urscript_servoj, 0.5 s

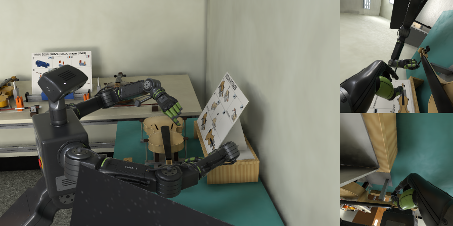R joints 82 40 -78 59 132 -106 89, 484 -168 110, -52 85 -3, -9 -9 -99, 0, tips 16 38 124, 17 55 125, 7 45 62, -10 43 56, -22 41 51. L joints 89 34 -68 93 115 -50 -59, 512 -23 231, 42 -45 -78, 29 89 -36, 10, tips 15 -29 124, 15 -65 125, 6 -44 74, -10 -40 66, -21 -39 60. Torso joints 286. Base. Camera -164 -1473 931, 37 85 -38, 91 -41 -2
servoj([1.4326, 0.6914, -1.3623, 1.0278, 2.3025, -1.8470, 1.5613]) # right
rq_move(255) # right
set_thumb([0.016, 0.038, 0.124]) # right
set_index([0.017, 0.055, 0.125]) # right
set_middle([0.007, 0.045, 0.062]) # right
set_ring([-0.010, 0.043, 0.056]) # right
set_little([-0.022, 0.041, 0.051]) # right
servoj([1.5540, 0.5951, -1.1831, 1.6307, 2.0040, -0.8682, -1.0239]) # left
rq_move(227) # left
set_thumb([0.015, -0.029, 0.124]) # left
set_index([0.015, -0.065, 0.125]) # left
set_middle([0.006, -0.044, 0.074]) # left
set_ring([-0.010, -0.040, 0.066]) # left
set_little([-0.021, -0.039, 0.060]) # left
set_torso([0.286])
set_base([0.000, 0.000, 0.0000])

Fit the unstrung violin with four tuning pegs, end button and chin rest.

servoj([1.4334, 0.7267, -1.3518, 1.1219, 2.2713, -1.8051, 1.5441]) # right
rq_move(254) # right
set_thumb([0.017, 0.050, 0.120]) # right
set_index([0.018, 0.044, 0.121]) # right
set_middle([0.007, 0.045, 0.063]) # right
set_ring([-0.010, 0.043, 0.055]) # right
set_little([-0.021, 0.041, 0.051]) # right
set_ring([-0.010, -0.040, 0.065]) # left
set_base([0.000, 0.000, 0.0004])
